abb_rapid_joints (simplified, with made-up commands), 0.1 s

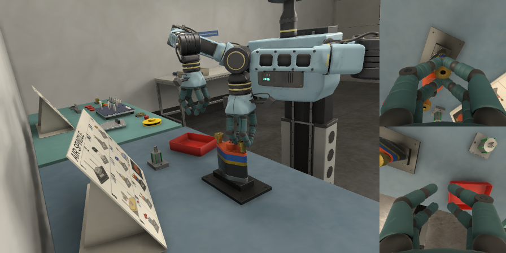R joints 122 36 -111 105 114 -83 140, 443 -118 1065, 0 0 -100, 23 -97 0, 15, tips 19 -16 131, 19 16 131, -19 16 131, -19 -16 131. L joints 94 36 -88 96 -86 94 76, 485 125 1018, 0 0 -100, 96 26 0, 0, tips 19 6 130, 19 -7 131, -19 -4 130, -19 4 129. Torso joints 708. Base. Camera 1025 598 1297, -58 -76 -30, -77 63 -11
T_ROB_R: MoveAbsJ [121.8,35.7,-111.0,104.7,114.2,-83.0,139.5], v10, fine, tool0;
T_ROB_R: g_MoveTo 15.3;
T_ROB_R: Set_thumb [18.6,-15.9,131.0];
T_ROB_R: Set_index [18.6,15.6,131.1];
T_ROB_R: Set_middle [-18.6,15.6,131.1];
T_ROB_R: Set_ring [-18.6,-15.6,131.1];
T_ROB_L: MoveAbsJ [94.3,36.2,-87.8,96.4,-86.2,94.1,75.6], v10, fine, tool0;
T_ROB_L: g_MoveTo 0.0;
T_ROB_L: Set_thumb [19.2,5.7,129.9];
T_ROB_L: Set_index [18.6,-6.6,130.6];
T_ROB_L: Set_middle [-18.6,-3.9,129.6];
T_ROB_L: Set_ring [-18.6,3.6,129.4];
Set_torso [707.9];
Set_base [0.0,0.0,0.0];

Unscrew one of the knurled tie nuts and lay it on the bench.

T_ROB_R: MoveAbsJ [121.8,35.7,-111.0,104.9,114.2,-82.9,139.6], v10, fine, tool0;
T_ROB_R: g_MoveTo 15.6;
T_ROB_R: Set_thumb [18.6,-15.3,131.1];
T_ROB_R: Set_index [18.6,16.0,131.2];
T_ROB_R: Set_middle [-18.6,16.0,131.2];
T_ROB_R: Set_ring [-18.6,-16.0,131.2];
T_ROB_L: MoveAbsJ [94.7,36.1,-88.2,96.3,-85.9,94.0,114.3], v20, fine, tool0;
T_ROB_L: Set_thumb [18.2,-4.1,125.1];
T_ROB_L: Set_index [18.6,11.0,121.4];
T_ROB_L: Set_middle [-18.6,11.0,121.3];
T_ROB_L: Set_ring [-18.6,-10.5,121.4];
Set_torso [708.8];
Set_base [-0.1,-0.1,0.0];
